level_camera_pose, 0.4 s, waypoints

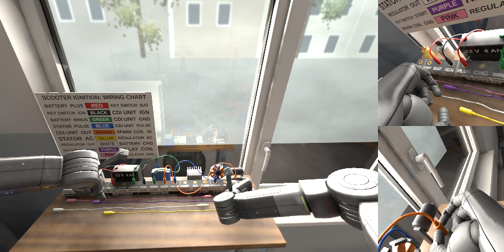R 202 496 500, -9 44 89, 99 1 10, 2, tips 19 35 106, 19 59 109, 7 45 63, -10 43 56, -22 41 51. L -301 431 360, 4 100 5, 71 0 -71, 9, tips 17 -30 106, 18 -64 108, 6 -43 74, -10 -40 66, -21 -39 59. Base. Camera 547, 0 43 90, 100 0 0
R551624375491544589599501510002t500500500i500500500m500500500r500500500l500500500 L425608340504600505571500429009t500500500i500500500m500500500r500500500l500500500 B500500500

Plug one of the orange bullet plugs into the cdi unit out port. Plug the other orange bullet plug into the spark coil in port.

R551621369490543590599501511010t499494501i499506499m500499503r500498502l501500501 L425609340500600500564500423009l499500500
